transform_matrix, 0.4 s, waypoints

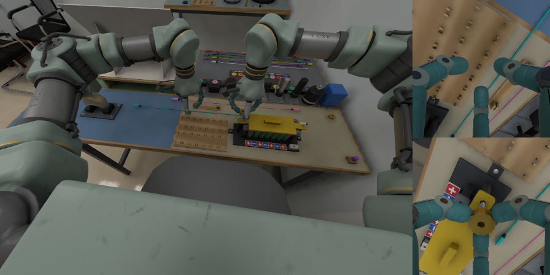R 448 -75 120, -14 0 -99, 99 1 -14, 23, tips 0 -19 131, 17 9 131, -17 9 131. L 475 132 102, 0 0 -100, 50 87 0, 33, tips 0 24 146, 21 -12 146, -22 -13 147. Base. Camera 94 10 518, 51 7 -86, 14 -99 0
right matrix: -0.013 0.990 -0.141 0.448 1.000 0.013 0.002 -0.075 0.004 -0.141 -0.990 0.120; gripper: 0.023; thumb: 0.000 -0.019 0.131; index: 0.017 0.009 0.131; middle: -0.017 0.009 0.131
left matrix: -0.868 0.496 -0.001 0.475 0.496 0.868 0.001 0.132 0.001 0.000 -1.000 0.102; gripper: 0.033; thumb: 0.000 0.024 0.146; index: 0.021 -0.012 0.146; middle: -0.022 -0.013 0.147
base: 0.000 0.000 0.000

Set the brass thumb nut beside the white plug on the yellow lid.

right matrix: -0.014 0.996 -0.090 0.446 1.000 0.016 0.020 -0.078 0.022 -0.089 -0.996 0.107; gripper: 0.008; thumb: 0.000 -0.015 0.129; index: 0.009 0.005 0.126; middle: -0.008 0.005 0.126
left matrix: -0.868 0.496 -0.001 0.474 0.496 0.868 0.002 0.132 0.002 0.002 -1.000 0.102; middle: -0.021 -0.013 0.147
